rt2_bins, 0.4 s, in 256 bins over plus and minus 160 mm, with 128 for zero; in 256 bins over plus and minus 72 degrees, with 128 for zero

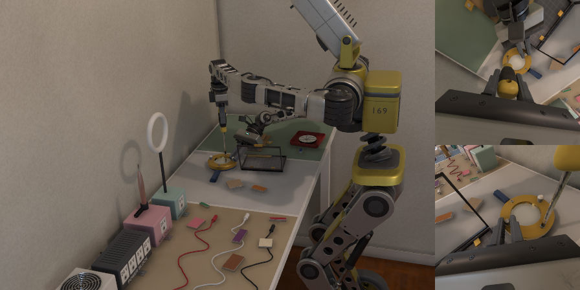R 479 -39 37, 40 78 -49, 89 -45 1, 13. L 531 -79 183, 0 -1 -100, -41 91 -1, 32. Base. Camera -142 1696 949, 33 -84 -42, -94 -33 -8

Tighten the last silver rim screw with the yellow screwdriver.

0 128 128 128 128 128 128 255 130 128 150 127 127 139 255 128 128 128
